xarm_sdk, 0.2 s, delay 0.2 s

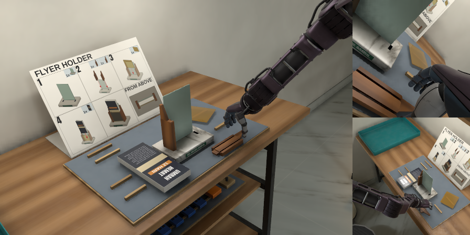R 409 -491 55, 0 -12 -99, 81 -58 7, 56, tips 12 5 105, 18 73 105, 3 74 105, -11 74 102, -23 76 91. Base. Camera 204 427 634, 35 -80 -49, -93 -36 -8
arm.set_servo_cartesian([409.3, -490.6, 55.0, 176.0, 5.7, 54.3])
arm.set_gripper_position(586)
arm.move_thumb(12.3, 5.2, 104.6)
arm.move_index(18.0, 73.2, 105.5)
arm.move_middle(3.3, 73.6, 105.4)
arm.move_ring(-10.7, 73.9, 102.4)
arm.move_little(-23.4, 75.8, 91.3)
base.move(0.0, 0.0, 0.0)

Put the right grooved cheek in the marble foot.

arm.set_servo_cartesian([409.3, -491.3, 26.0, 176.1, 5.7, 52.9])
arm.set_gripper_position(585)
arm.move_thumb(12.2, 5.8, 104.5)
arm.move_index(17.9, 72.7, 105.9)
arm.move_middle(3.4, 73.7, 105.4)
arm.move_ring(-10.6, 74.1, 102.4)
arm.move_little(-22.7, 75.9, 91.3)
base.move(0.1, -0.1, 0.0)
